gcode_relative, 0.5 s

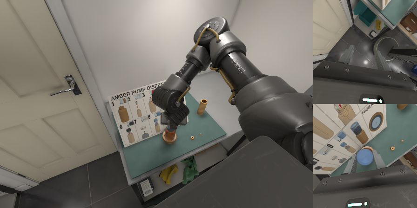R 436 -298 166, 37 -23 -90, -52 -85 0, 44. L 456 327 315, 19 -42 -89, -92 -40 0, 62. Base. Head -29 47. Camera 120 -38 737, 60 -33 -73, -48 -88 0

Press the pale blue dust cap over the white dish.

T1 G91 G1 X0.2 Y0.2 Z-8.3 A-0.4 B0.3 C0.5 S37.3
